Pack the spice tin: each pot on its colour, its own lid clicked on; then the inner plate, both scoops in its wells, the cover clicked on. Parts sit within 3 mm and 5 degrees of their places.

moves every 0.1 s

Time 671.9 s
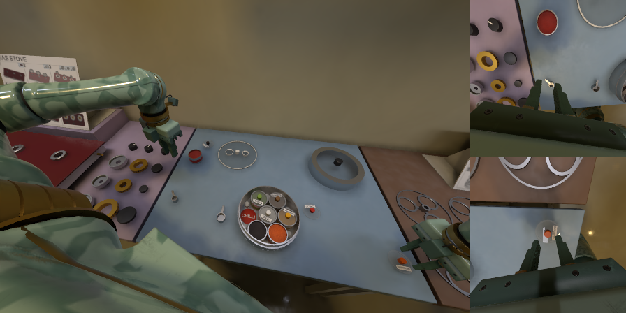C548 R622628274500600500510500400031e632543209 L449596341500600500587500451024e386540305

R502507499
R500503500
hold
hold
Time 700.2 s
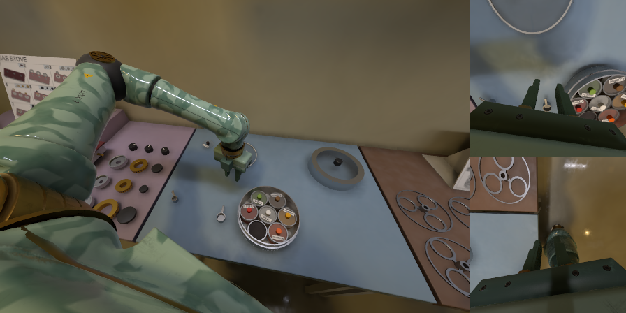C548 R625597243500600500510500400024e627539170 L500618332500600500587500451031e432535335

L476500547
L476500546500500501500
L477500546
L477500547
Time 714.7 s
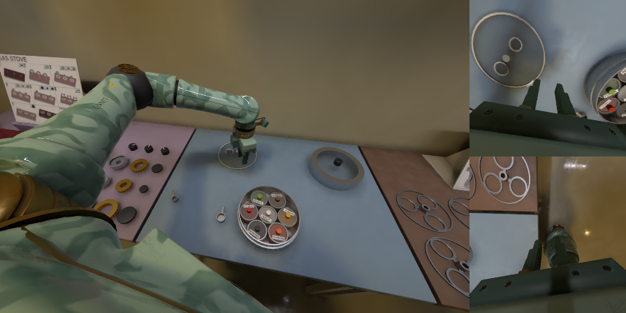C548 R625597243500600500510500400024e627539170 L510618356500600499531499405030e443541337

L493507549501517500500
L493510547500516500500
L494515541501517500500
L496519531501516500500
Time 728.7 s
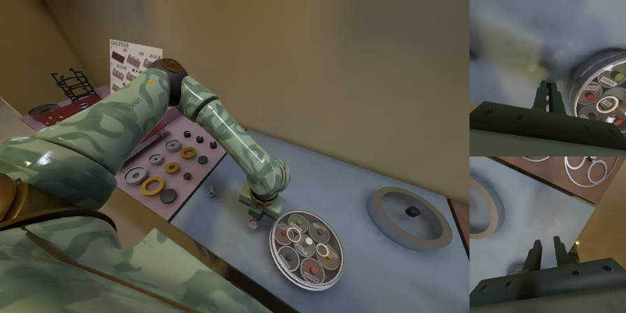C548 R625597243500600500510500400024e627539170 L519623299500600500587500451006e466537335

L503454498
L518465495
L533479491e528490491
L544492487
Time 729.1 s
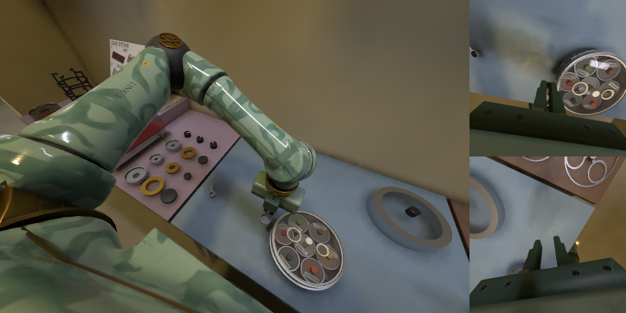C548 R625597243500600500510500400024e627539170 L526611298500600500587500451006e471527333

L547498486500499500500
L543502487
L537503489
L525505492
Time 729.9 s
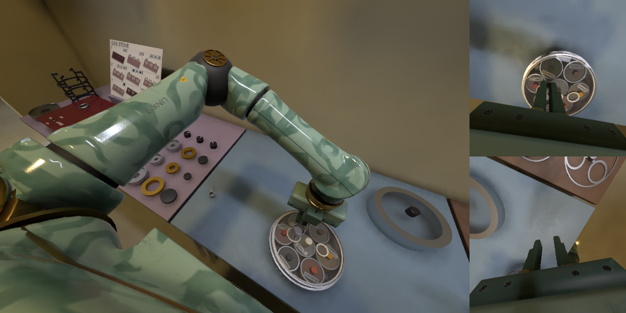C548 R625597243500600500510500400024e627539170 L548613291500600500587500451006e490531325

hold
hold
L498504498500499500500
L497507497499498500500
L497508498
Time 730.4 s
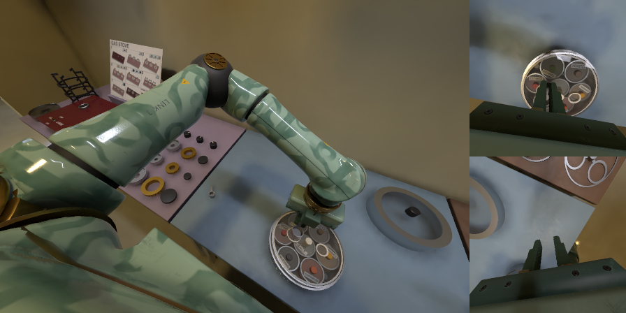C548 R625597243500600500510500400024e627539170 L547615291499600500588500452006e490532325

L499507500500499499500
L499507500
L499507499
L500507499
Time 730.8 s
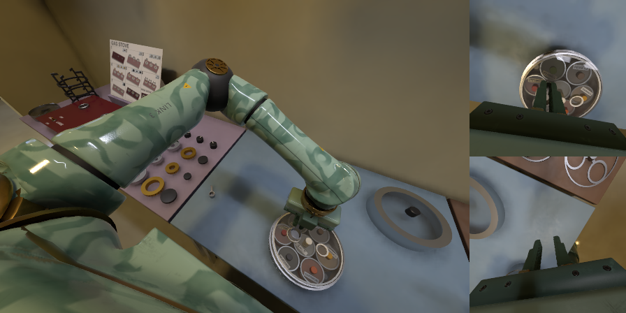C548 R625597243500600500510500400024e627539170 L547618291500600500588500453006e490534325

L500506500
L500504500
L500502500500500500511
hold
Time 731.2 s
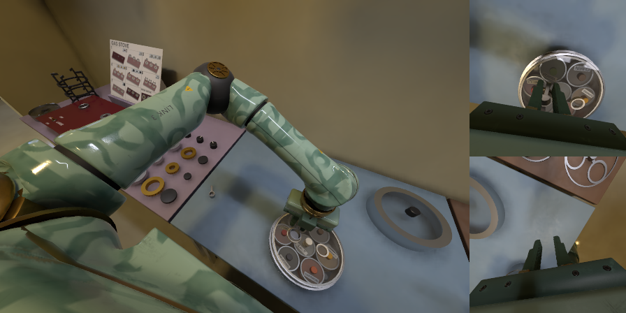C548 R625597243500600500510500400024e627539170 L547620291500600500588500453017e491536325

hold
hold
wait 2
L498489500
L495480502500500500506
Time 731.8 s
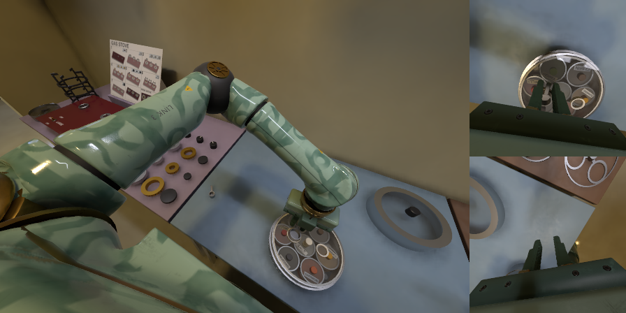C548 R625597243500600500510500400024e627539170 L547619291500600500588500453017e490535325

L483480510500497500500
L469486519500494500500
L459493524500492500500
L456497526500490501500
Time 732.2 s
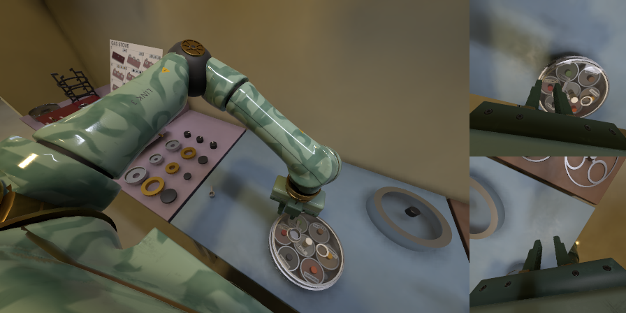C548 R625597243500600500510500400024e627539170 L536612297501600500591499460023e478528331

L454499527500489501500
L454500527500490501500e450499512
L454501527500490501500e446502510
L453501527500490501500e447501505
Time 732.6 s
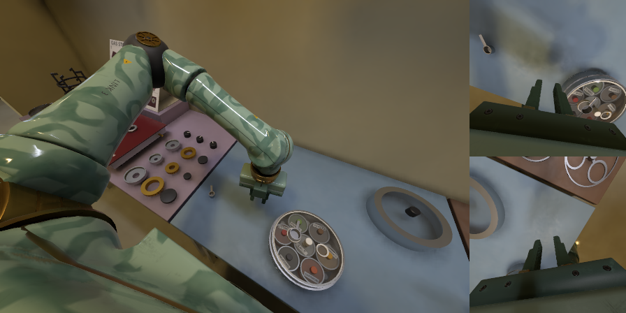C548 R625597243500600500510500400024e627539170 L517612308501600500597499474023e457527336

L453502527500489501500
L454503526500489501500
L453507527500490501500
L455510526500490501500
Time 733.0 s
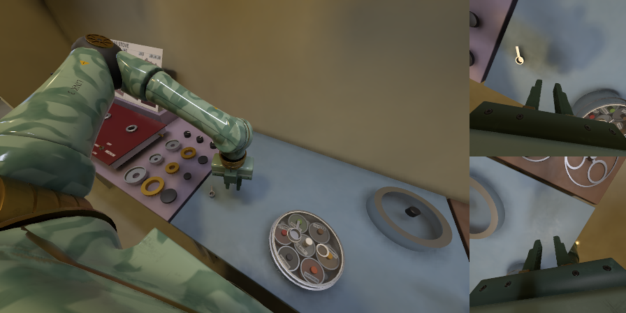C548 R625597243500600500510500400024e627539170 L501613318501600499599499487023e433528335

L457517525500489501500e451520489
L460524522501489501500e458526488
L469529517501490501500
L480530511501491501500
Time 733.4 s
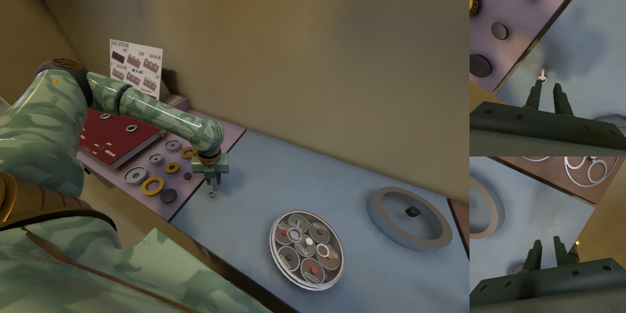C548 R625597243500600500510500400024e627539170 L483623329500600500600500504023e417537330

L490524505500492501500
L496515502500495500500
L499508500
L499504500501499500500
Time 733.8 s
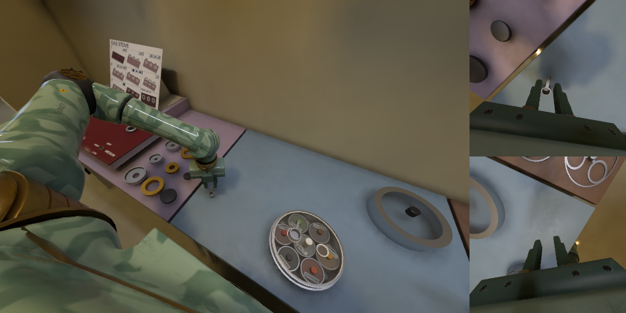C548 R625597243500600500510500400024e627539170 L480630331500600499599500512023e416541330

hold
hold
L501504501
L501509501500499500500
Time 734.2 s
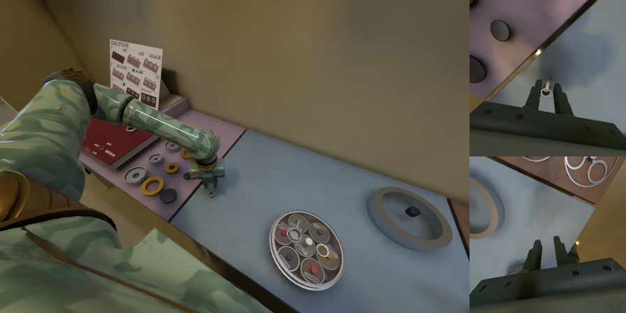C548 R625597243500600500510500400024e627539170 L480631331500600500599500513023e416541330

L501512501
L500511500
L500507500
L499504499
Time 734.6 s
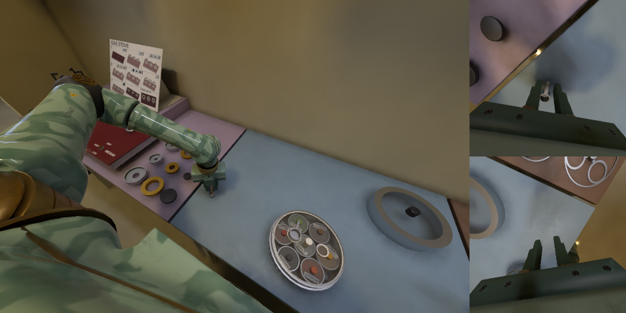C548 R625597243500600500510500400024e627539170 L480636331500600500599500513023e418544331

hold
hold
L500499500500500500476
hold
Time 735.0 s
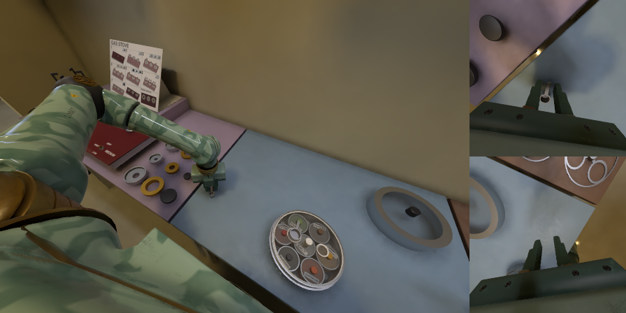C548 R625597243500600500510500400024e627539170 L480636331500600500599500513022e418544331

hold
L500500500
hold
hold
L500492499
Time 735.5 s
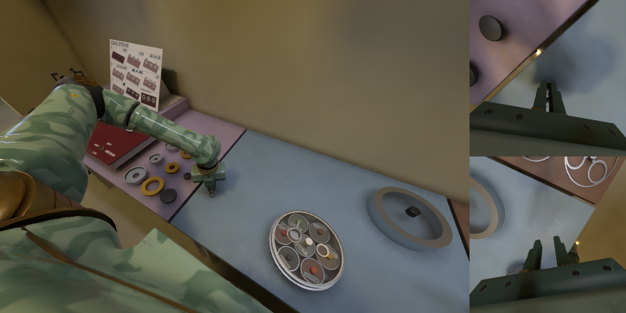C548 R625597243500600500510500400024e627539170 L480636331500600500599500513006e418544331

L502483499
L505473497500502500500
L510466494500505500500
L519463489500507500500
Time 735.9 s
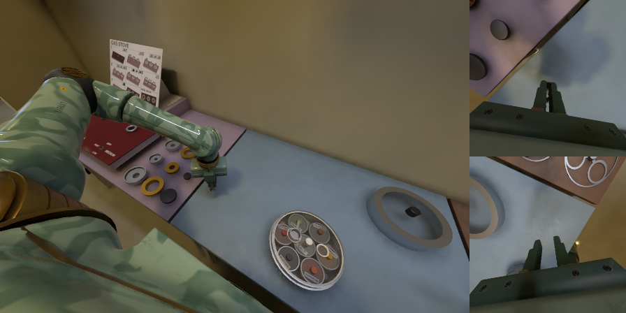C548 R625597243500600500510500400024e627539170 L481628330500600500599500511006e417539330

L528463483500508500500
L536470479500509500500
L540478476499509500500
L544485474499509500500
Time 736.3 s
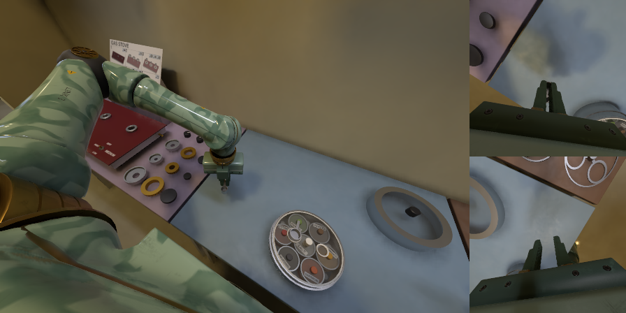C548 R625597243500600500510500400024e627539170 L496613321500600500600500497006e430532334

L544490473500508500500
L545495472500508499500
L545498472499509499500
L545499472499509499500
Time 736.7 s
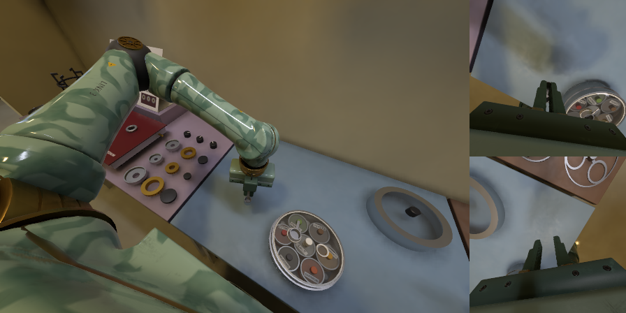C548 R625597243500600500510500400024e627539170 L512611311499600500599501487006e453529336

L545499472500508499500
L545500472500508499500
L545500473500509499500
L545500473500509499500e547509483
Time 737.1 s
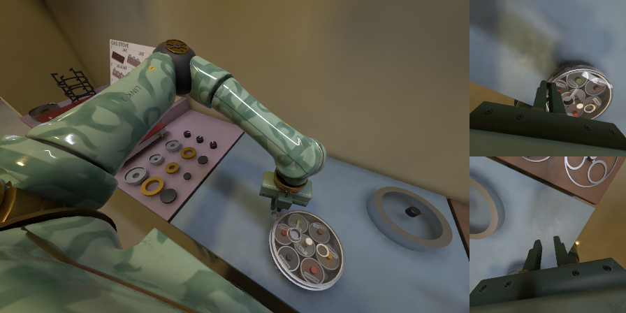C548 R625597243500600500510500400024e627539170 L534610298499600500596501473006e475529332

L546500472500509499500
L545500473500508499500
L544501473500508499500
L540502476500509499500
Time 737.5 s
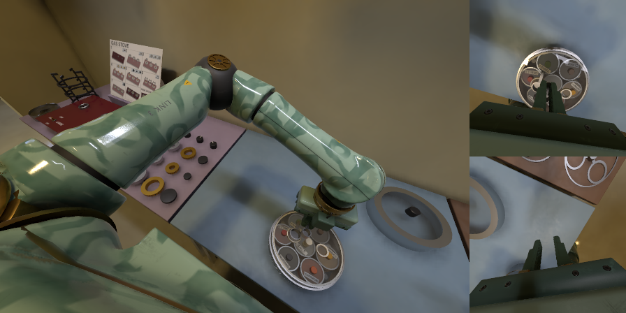C548 R625597243500600500510500400024e627539170 L550611288499600500593501462006e494533322

L533504480500509499500
L523505487500507499500
L513505493500504499500
L505504498
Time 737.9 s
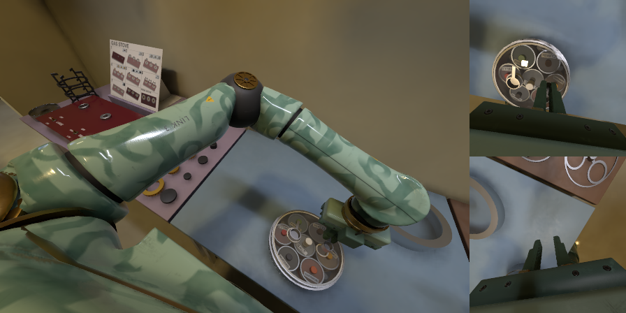C548 R625597243500600500510500400024e627539170 L563613280499600500588501452006e503537315

L501503501
hold
hold
hold
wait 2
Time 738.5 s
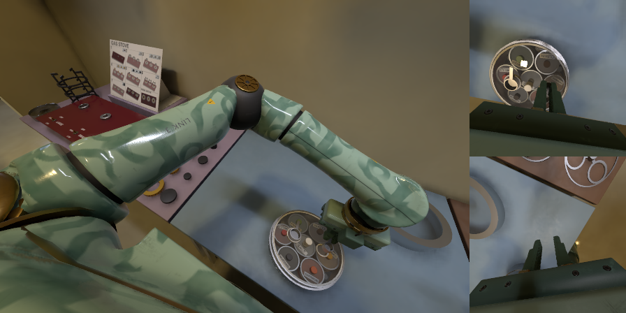C548 R625597243500600500510500400024e627539170 L564614280500600500588500452006e504537315

L499505499
L498509499500499499500
L498510499
L499508500
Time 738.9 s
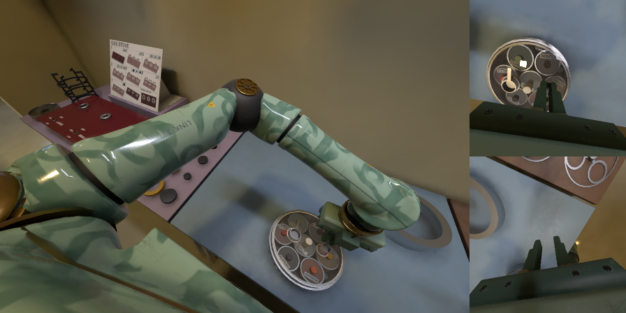C548 R625597243500600500510500400024e627539170 L563617280500600500588500453006e503539315

L499507500
L499506499
L500504500
L500502500500500500511
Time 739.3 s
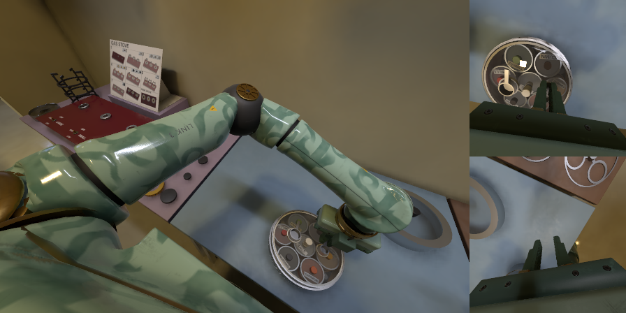C548 R625597243500600500510500400024e627539170 L563619280501600500588500453006e504541315

hold
hold
hold
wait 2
R503500510500502500521 L499489500
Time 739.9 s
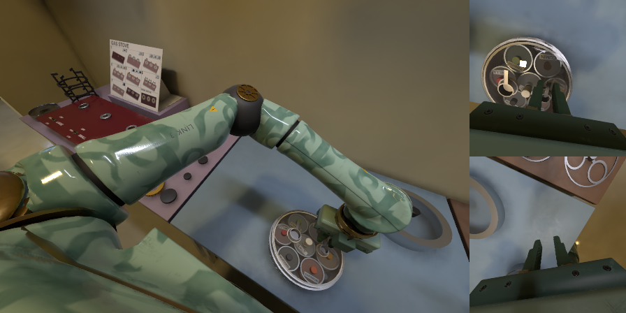C548 R625597243500600500509500400024e627539170 L563619280500600500588500453017e504541315

R507500521500503500500 L497477501
R510499533500505500500 L493467505
R512499540500506500500 L486462508
R514500545500506500500 L474461514
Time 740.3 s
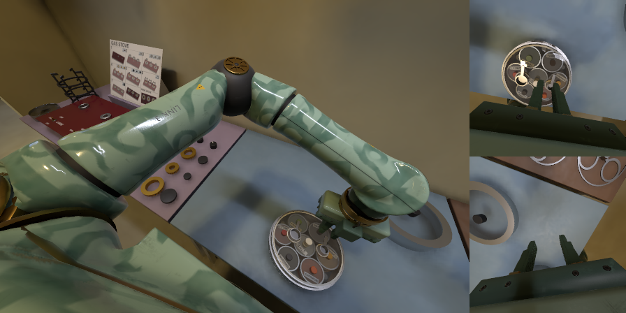C548 R629597255500600499503499400045e631536183 L560607282501600500588500453017e500532318

R515500546500505500500 L463467519e463477524
R514499546501506499500 L456477523499500501500
R514500546501506499500 L451487526
R515501546501506499500 L449494526
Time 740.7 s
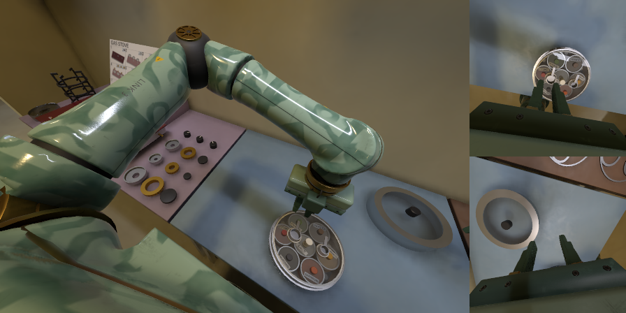C548 R635597275500600499494499400045e632533203 L543597291501600500588499452017e482524328

R515504546501506500500 L449498526
R515509545501506500500 L449500526
R514513543501505499500 L449501527
R513521539500505499500 L448501527e439506508
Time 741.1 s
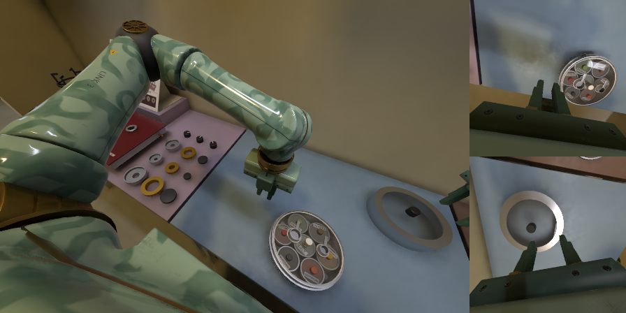C548 R642601296499600499485499401045e629535223 L519596304501600500588499452017e458523335

R511528534500506499500 L448501527e438508503
R508533524501506499500 L448500527
R505533514501506499500 L449500526
R503525506501505499500 L448500525
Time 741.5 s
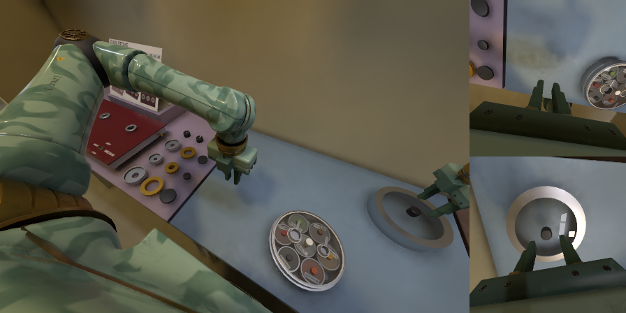C548 R645613304499600499478499403045e623543237 L500596313501600500588499452017e431526334

R501516502 L448501526
R501508500501501499500 L447501527
R501504499 L448501526
L448500526
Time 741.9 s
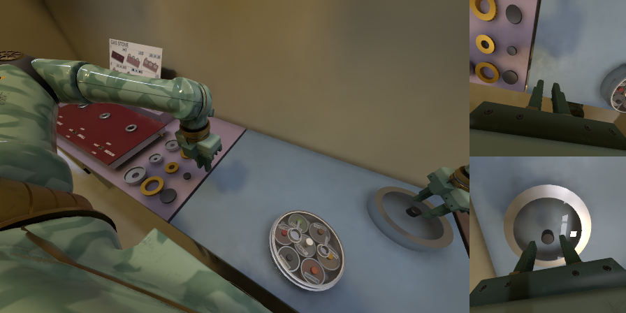C548 R645618305500600500475500403045e622546238 L476596326502600500588499452017e406532324

L448500526500500502500
L448501526
L450501526
L456501523
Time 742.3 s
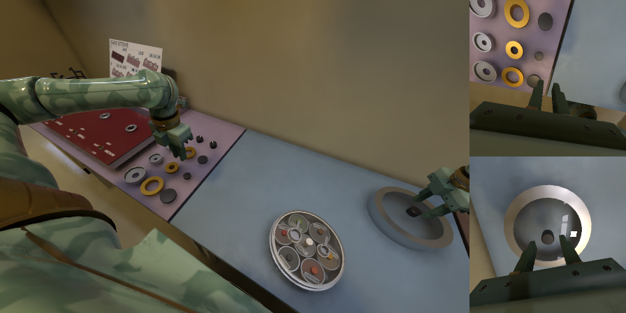C548 R645618305500600500475500403045e622546238 L456596337501600500588499452017e390538310

L465500518500500501500
L479500510
hold
hold
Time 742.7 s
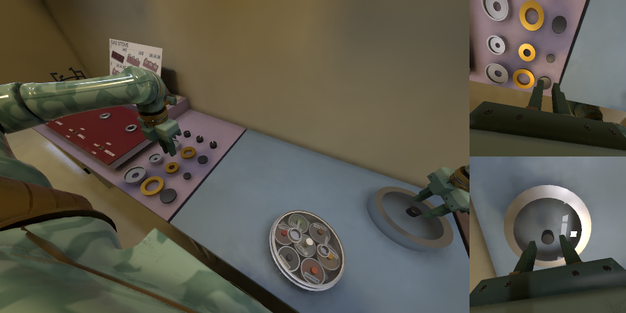C548 R645618305500600500475500403045e622546238 L449596341501600500588499452017e385540304

hold
R499504500
R498509499
R499515499
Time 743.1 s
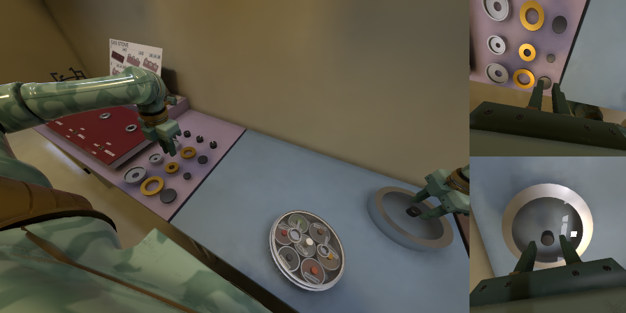C548 R645620305500600500475500403045e622547239 L449596341500600500588500452017e386540304

R500518499
R500514500
R499508500
hold
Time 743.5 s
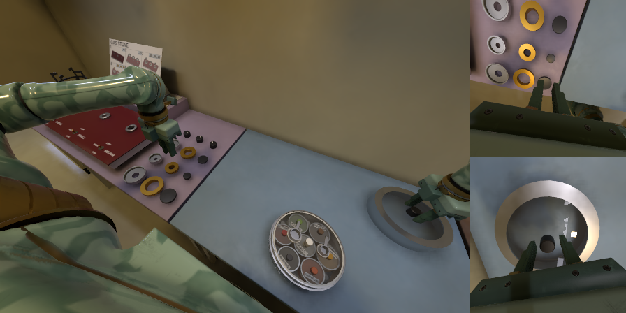C548 R645626305500600500475500403045e621550240 L449596341500600500588500452017e385540304

hold
hold
R500500499500500500460
R500500499500500500460
R500499500500500500460
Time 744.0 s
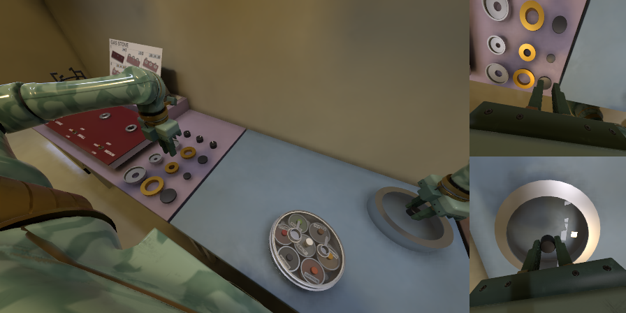C548 R645626305500600500475500403027e621550240 L449596341500600500588500452017e386540304

R500499500500500500490
R500499500500500500490
R500499499500500500490
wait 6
R499499501
hold
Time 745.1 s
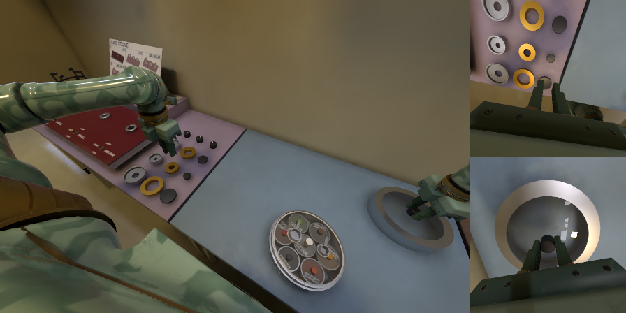C548 R645626305500600500475500403027e621550240 L449596341500600500588500452017e385540304

hold
hold
R500491499
R498482499
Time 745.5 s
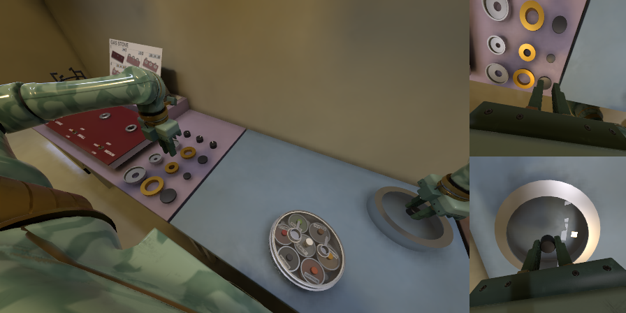C548 R645625305500600500475500403027e621550239 L449596341500600500588500452017e385540304

R494471498
R489464496 L499500499
R480460494
R470463491
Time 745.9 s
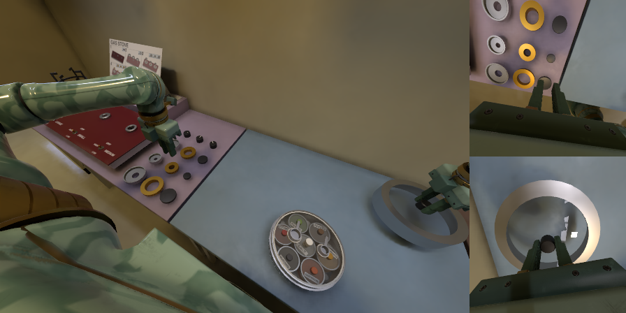C548 R640611304500600500475500403027e624541234 L449596341500600500588500452017e385540304

R461469489e507477483
R455476488
R452484488
R450490487
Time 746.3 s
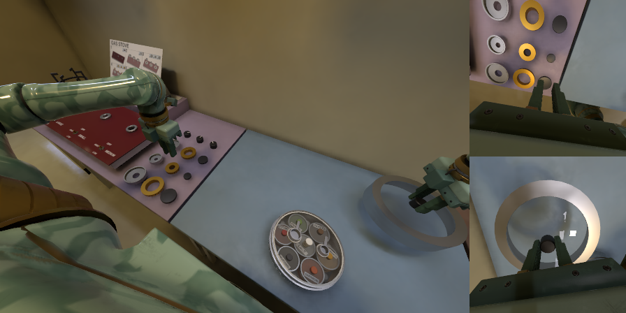C548 R622602300500600501475501403027e627534228 L449597341500600500588500452017e386540305

R450494487
R450496487
R449498487
R448499487
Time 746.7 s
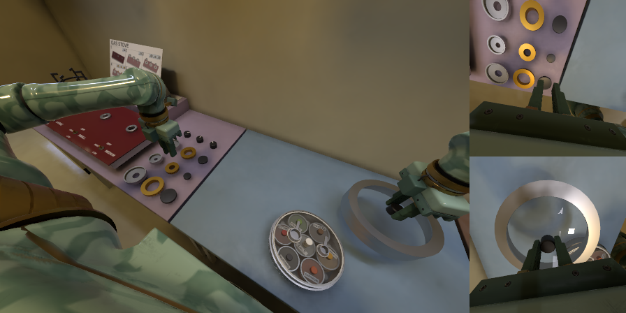C548 R604600295500600500475500403027e627534227 L449597341500600500588500452017e386540305

R449499487
R449499487
R449499486500500500500
R449500486
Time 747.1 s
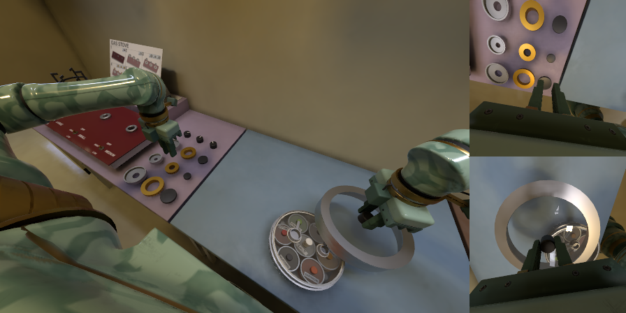C548 R580600289500600500475500403027e625534233 L449597341500600500588500452017e386540305

R450500487
R451501488
R455502489
R462503490
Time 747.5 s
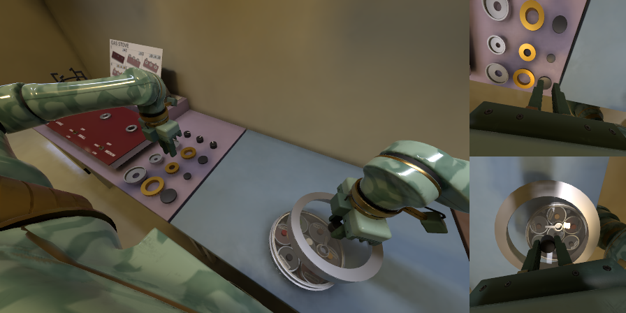C548 R559601284500600500475500403027e619536244 L449597341500600500588500452017e386540304

R474504493
R485503496
R494503498
R498502499
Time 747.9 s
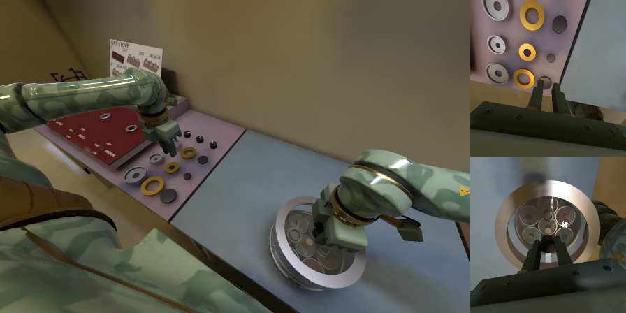C548 R552603282500600500475500403027e616538248 L449597341500600500588500452017e386540304

hold
hold
R499509500
R499519500
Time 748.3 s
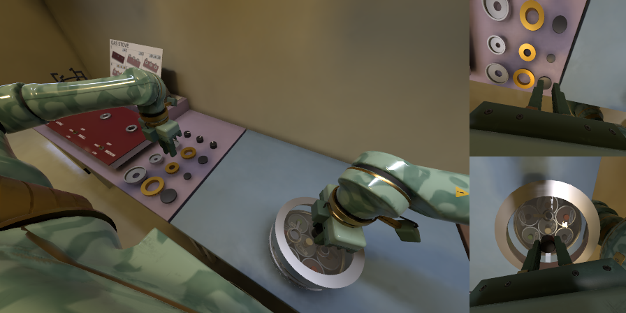C548 R552603282500600500475500403027e615539249 L449597341500600500588500452017e386540304

R499521500
R499517500
R500514500
R500512499
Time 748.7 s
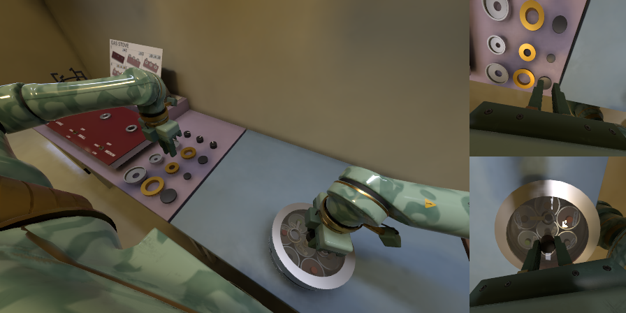C548 R551613282500600500475500403027e615544249 L449597341500600500588500452017e386540304

R500510499
R500508499
R499506500
R499508500
